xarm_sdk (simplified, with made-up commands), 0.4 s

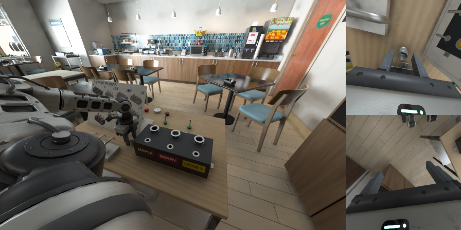R 311 -256 445, 0 0 -100, 0 100 0, 110. L 235 544 37, 0 0 -100, 88 47 0, 44. Base. Head 48 32. Camera 100 66 477, 57 63 -54, 74 -67 0
right.set_servo_cartesian([311.3, -256.3, 445.1, 180.0, 0.0, -180.0])
right.set_gripper_position(850)
left.set_servo_cartesian([234.9, 543.9, 36.8, -179.9, 0.0, 118.0])
left.set_gripper_position(343)
base.move(0.0, 0.0, 0.0)
head.move(47.9, 32.4)

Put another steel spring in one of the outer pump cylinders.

right.set_servo_cartesian([311.2, -256.4, 445.1, 180.0, 0.0, -180.0])
left.set_servo_cartesian([234.5, 543.3, 36.2, -179.9, 0.0, 118.0])
left.set_gripper_position(111)
base.move(-0.1, 0.0, 0.0)
head.move(47.7, 32.4)
